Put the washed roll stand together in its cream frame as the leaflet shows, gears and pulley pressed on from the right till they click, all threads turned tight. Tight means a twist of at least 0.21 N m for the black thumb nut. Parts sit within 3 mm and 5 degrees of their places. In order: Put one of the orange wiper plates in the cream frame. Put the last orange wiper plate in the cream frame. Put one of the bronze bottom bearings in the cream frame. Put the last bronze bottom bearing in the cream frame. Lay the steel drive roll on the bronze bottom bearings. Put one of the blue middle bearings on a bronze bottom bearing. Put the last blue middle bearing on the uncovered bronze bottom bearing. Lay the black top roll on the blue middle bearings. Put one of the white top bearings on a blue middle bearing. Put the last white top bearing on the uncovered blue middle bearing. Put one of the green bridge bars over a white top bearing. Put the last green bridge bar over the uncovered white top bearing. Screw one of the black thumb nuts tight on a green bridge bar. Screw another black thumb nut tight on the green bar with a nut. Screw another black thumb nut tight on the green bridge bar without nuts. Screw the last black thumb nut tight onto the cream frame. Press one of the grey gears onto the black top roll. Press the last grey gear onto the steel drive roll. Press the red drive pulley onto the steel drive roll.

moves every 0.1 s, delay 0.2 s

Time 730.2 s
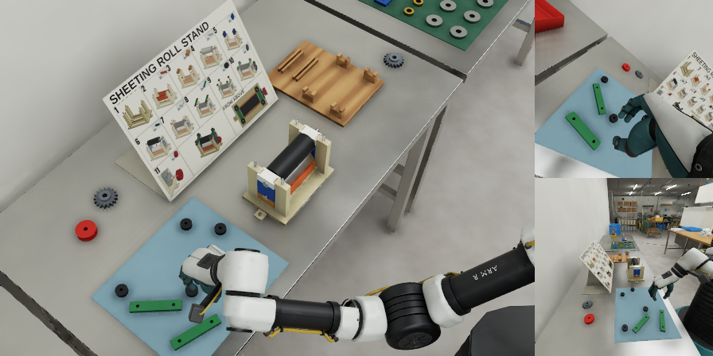C556 R464782373500600500429500570034t515523624i524571625m506572626r490540566l478539560e559757350

R491512479500514500500
R495516487500509500500
R498512494
hold
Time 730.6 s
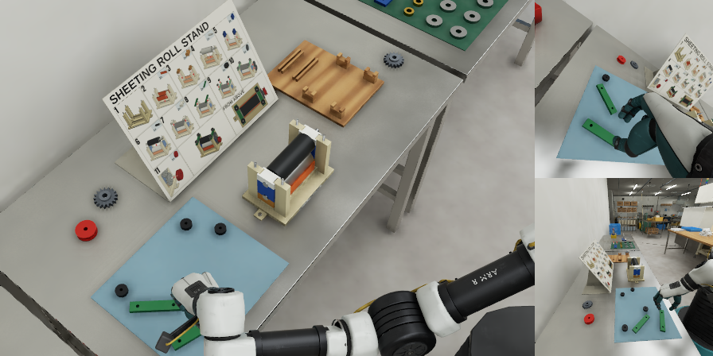C556 R460788364500600500444500583034t515523624i524571625m506572626r490540566l478539560e554750344

R501499499500500501500
hold
hold
hold
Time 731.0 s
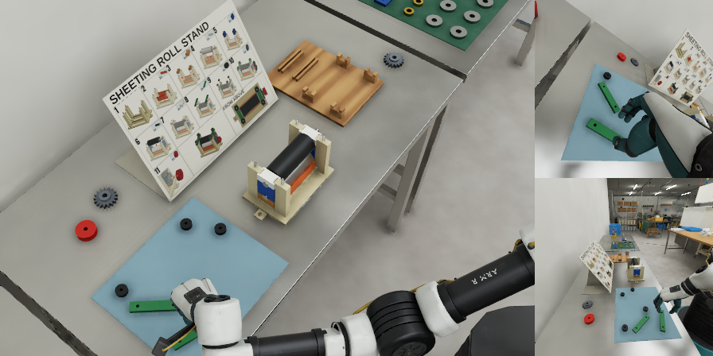C556 R460789364500600500446500584034t515523624i524571625m506572626r490540566l478539560e554750344

hold
hold
hold
R501498500
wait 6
R501511500
R501523501
R502532501
R501530500
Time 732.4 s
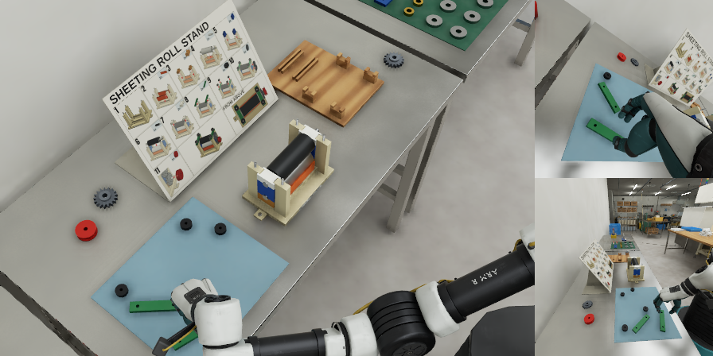C556 R460792364500600500445500584034t515523624i524571625m506572626r490540566l478539560e554750345

R501525499
R501518499
R501508499
hold
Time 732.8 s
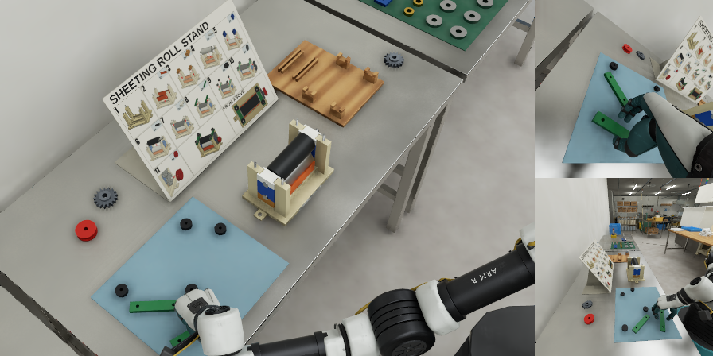C556 R460804364500600500445500584034t515523624i524571625m506572626r490540566l478539560e554750346

Rt501500500
Rt501505500i500496500m500495500
hold
Ri500496500m500495500
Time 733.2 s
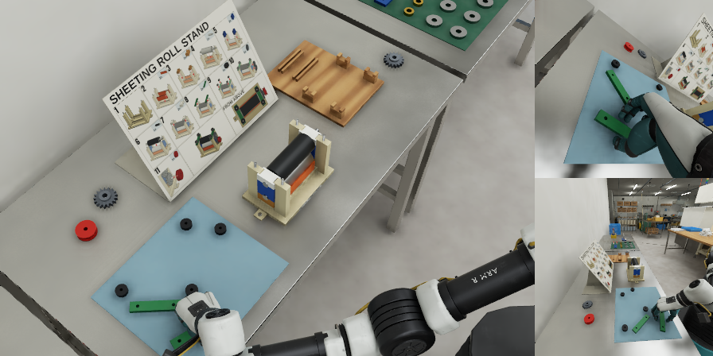C556 R460805364499600500445500584034t514522624i524571625m506572625r490540566l478539560e554750346

Rt501506500i500496500m500494500
Rt501506500i500496500m500495500
Rt501507499i500496500m500494499
R502501500501501499500t501509499i500496500m500499499
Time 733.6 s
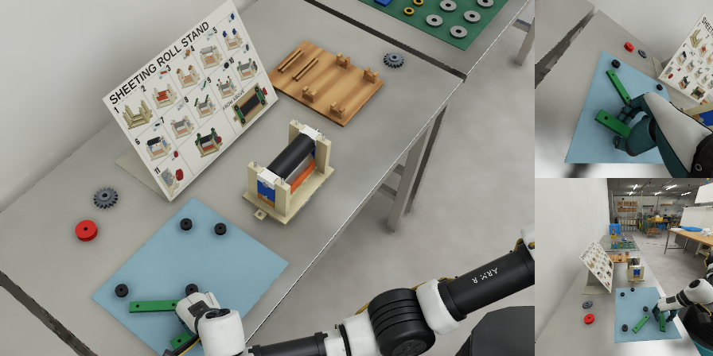C556 R460805364500600500445500584026t514524625i524566625m506565626r490540566l478539560e554750346

Ri500495500
R502501500501500500500i500495500m500501500
Rt501508499i500501500
Rt501507498i499498499m500499500
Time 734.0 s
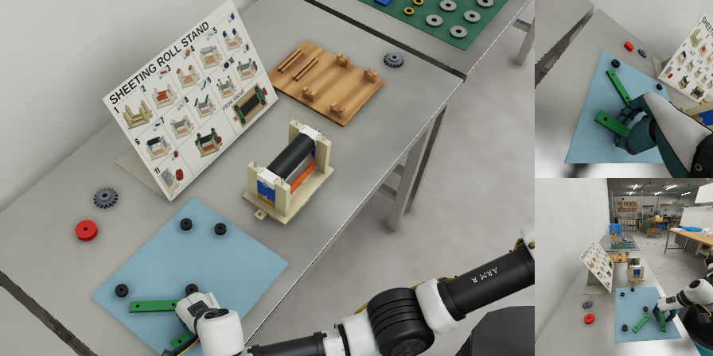C556 R460805364500600500446500584021t514527625i524562626m506563625r490540566l478539560e554750346

Rt501512497i499495498m500496499r500501498l501501498
Rt502516495i498491497m500494497r500500497
Rt502517495r500500497l501501497
Rr500500497
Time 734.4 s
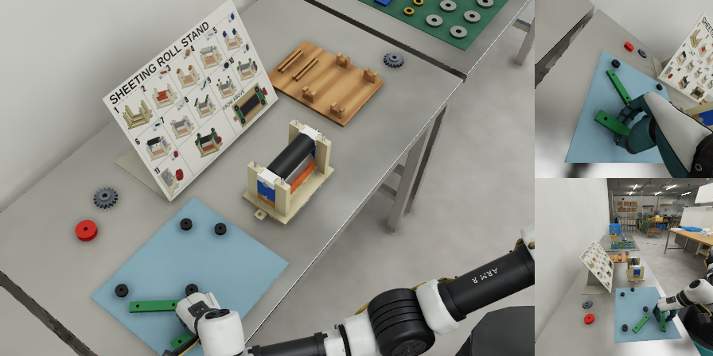C556 R460805364500600500445500584019t514528625i524562625m506562625r490540565l479539559e554750346

Rm499496499r500500497l500500498
R501501501r500500497l500500498
Rr500500497l500500498
hold
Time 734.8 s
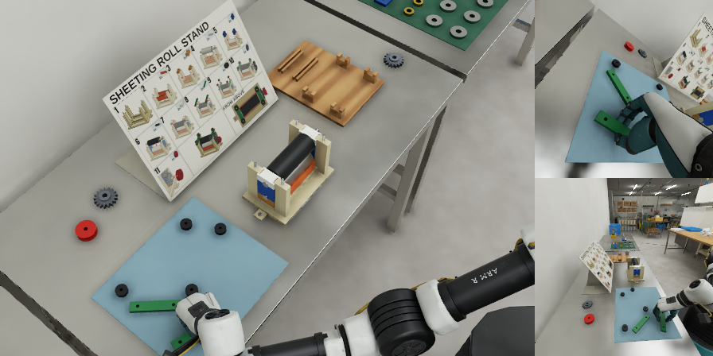C556 R460805364500600500445500584018t514529624i523561625m506562625r490540561l479540555e554750346

Rr500501497l500501498
R503494503501499500500
R505483507501497500500
R509471513501492500500t502516496m500495498r500501498l500501498
R514465520500487500500
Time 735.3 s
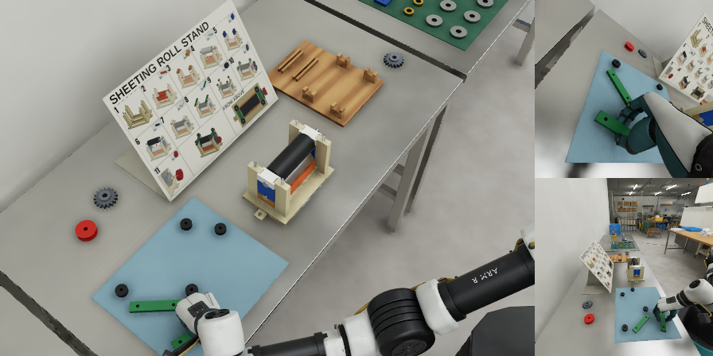C556 R460804365501600500445500583017t514529624i523561625m506562625r490541558l479541553e555752346

R518466526500483500500
R520465530500481500500r499502499
R520465532500480500500
R520463533500479500500
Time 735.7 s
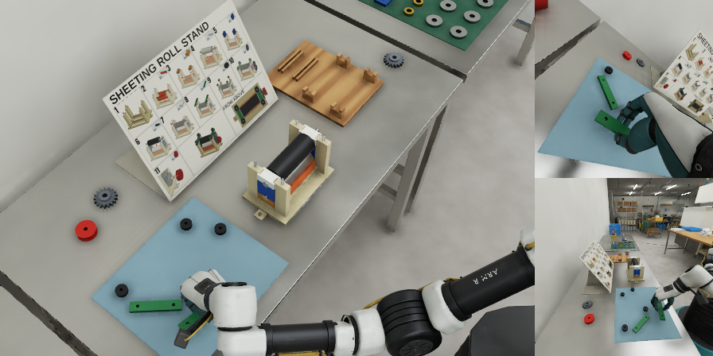C556 R465792374500600500430500571017t514530625i523562625m506562625r490542556l478542551e562761352

R520464532500479500500
R521464532500479500500
R521467533500480500500
R522471535500480500500
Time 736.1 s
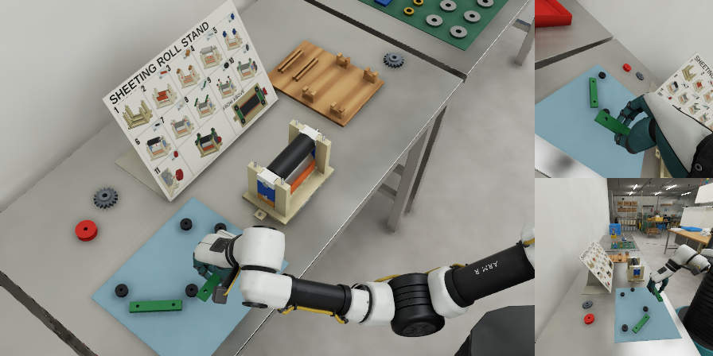C556 R473779387500600500413500548017t514530625i523562625m506562625r490543556l478542551e566765366

R524478538500480499500
R525485540500480499500
R526490542500480500500t501515496
R526492542499480500500
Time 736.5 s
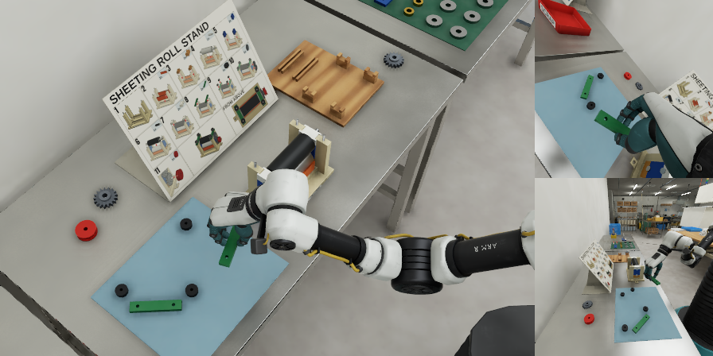C556 R482769402500600501402500522017t514530625i523562625m506562625r490543556l478542551e573764391

R527493543499480500500
R527494544499480500500
R527494544499480500500
R527494544499480500500
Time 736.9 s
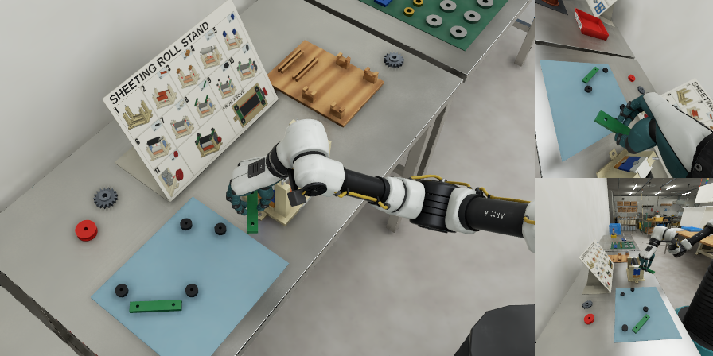C556 R492767420501600501400501493017t513530625i523561625m506562625r490543556l478542551e589752420

R527494544499480500500
R527493545499480500500
R526492545500481501500
R526493544500481501500
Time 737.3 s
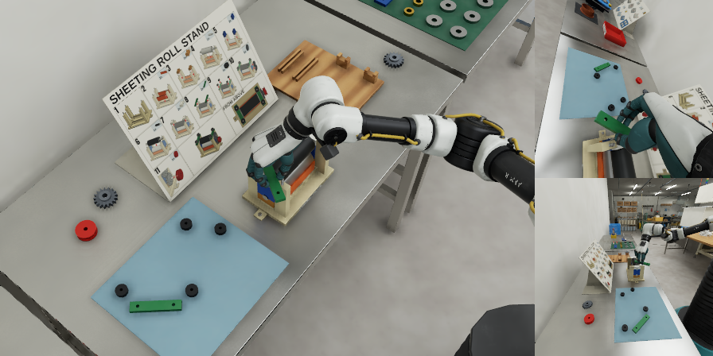C556 R502766437501600500407501464017t513530625i523561625m506562625r490543556l478542551e602730438

R527494544500480500500
R527494544500480500500
R526495541500481500500
R524496537500482500500
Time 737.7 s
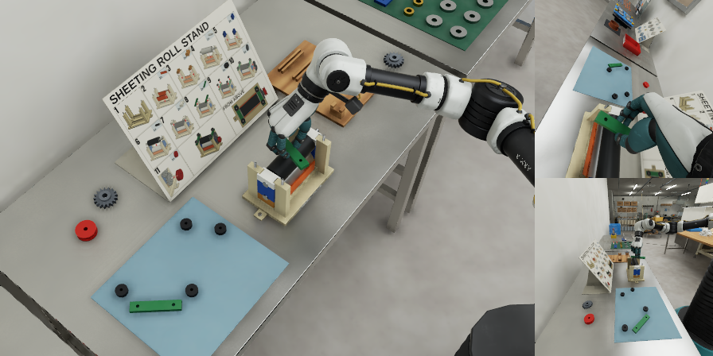C556 R512764456500600501420501440017t513530625i523561625m506562625r490543556l478542551e602722441

R521500529500484499500
R515508518500489499500
R509514508500493499500
R505510501
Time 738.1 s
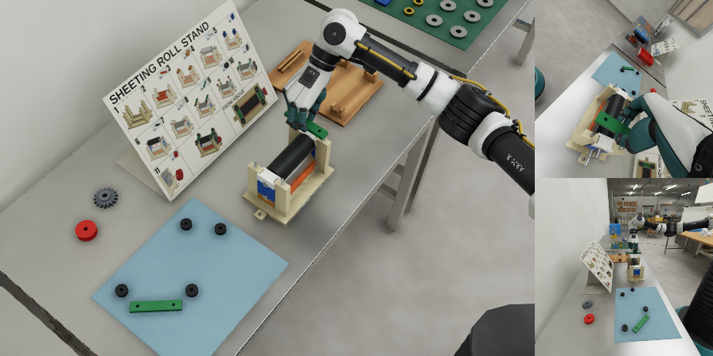C556 R520763471499600500436500423017t513530625i523561625m506562625r490543556l478542551e590724437

hold
hold
hold
R502498498
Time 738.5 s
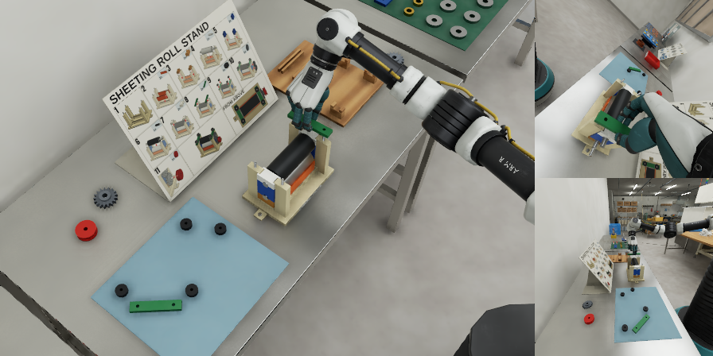C556 R521767473500600500439500421017t513530625i523561625m506562625r490543556l478542551e587724435

hold
hold
hold
hold
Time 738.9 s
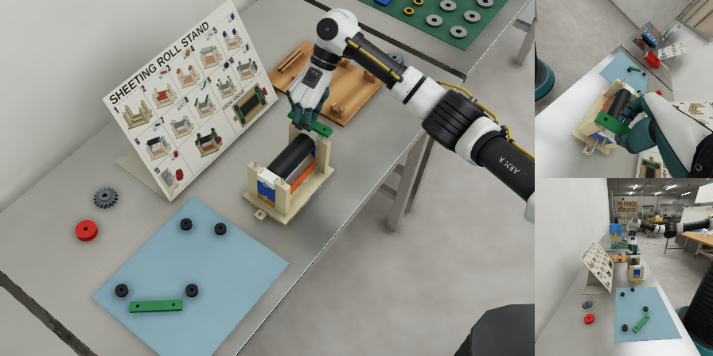C556 R521768473500600500439500421017t513530625i523561625m506562625r490543556l478542551e587724435

Rt503515496m500493497
R503497496
R503497495
R503497495
R503497496500500500500
hold
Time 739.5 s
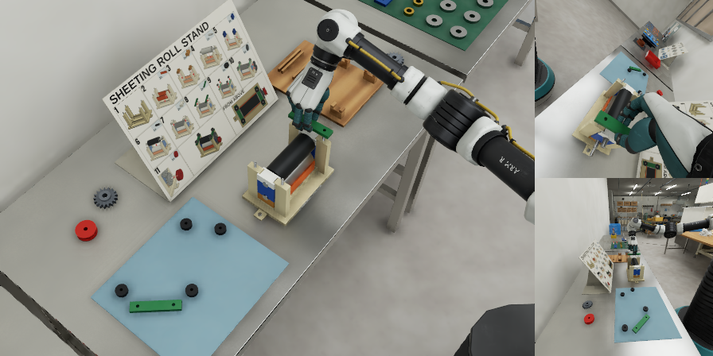C556 R522767472500600500439500421017t514530625i523562625m506562625r490543556l478542551e588724436

R502497498
hold
hold
hold
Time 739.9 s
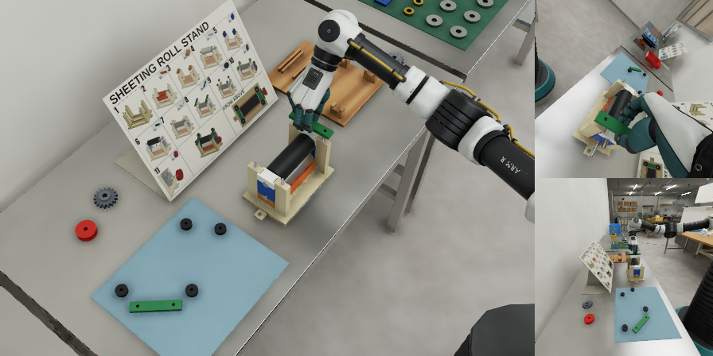C556 R522767472500600500439500421017t514530625i523562625m506562625r490543556l478542551e588724436

hold
R502500498500501500500
R501502499
R501503499500501499500
R501501498
